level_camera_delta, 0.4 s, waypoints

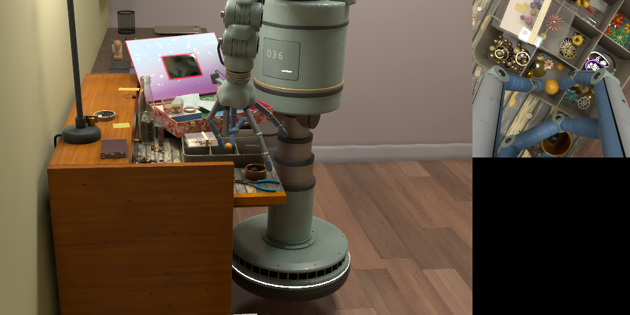R 4 591 1510, -5 98 18, 96 9 -27, 182, tips 0 -24 191, 24 -8 192, 84 116 167, -84 115 167, 37 12 116. Camera 641, 1 38 93, 100 -2 0

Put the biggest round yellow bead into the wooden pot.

R500493500500500500500t500504499i493503498m500500501r500500500l500500501
